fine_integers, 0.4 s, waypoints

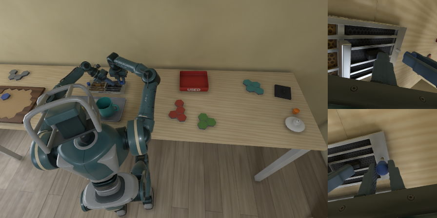R 552 -113 69, 4 -1 -100, -25 -97 0, 22. L 572 -41 49, -13 -65 -75, -21 -72 66, 0. Base. Camera -363 -315 954, 58 -5 -81, -15 -99 -5
55204,-11313,6853,31116,-3933,577,2202,57164,-4123,4900,23976,-3209,-626,0,0,0,0

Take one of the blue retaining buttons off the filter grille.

55481,-11346,8145,31109,-3926,504,0,57145,-4146,3016,24251,-3220,-746,0,8,6,2
